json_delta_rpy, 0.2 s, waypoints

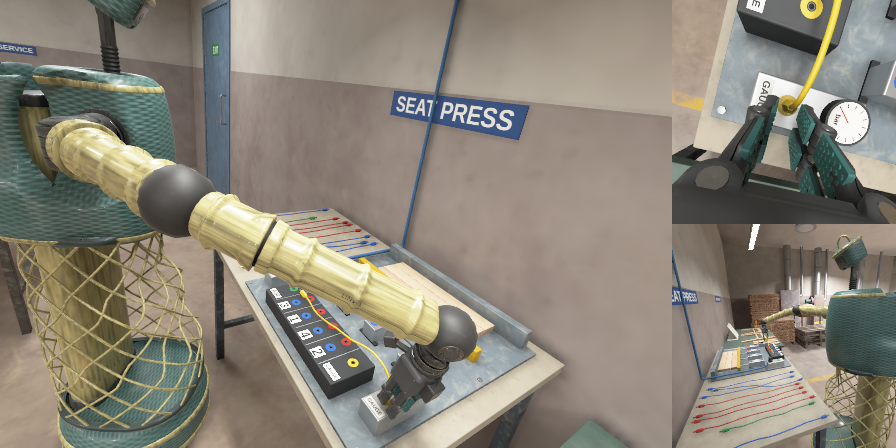R 884 -588 86, -15 24 -96, 86 52 0, 24. Base. Camera 688 -1067 649, 6 92 -38, 99 -1 12

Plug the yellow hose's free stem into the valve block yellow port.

{"arm": {"position": {"x": 0.2, "y": 1.1, "z": 42.0}, "rotation": {"roll": 0.1, "pitch": -0.5, "yaw": -0.5}, "grip": 0.38}}
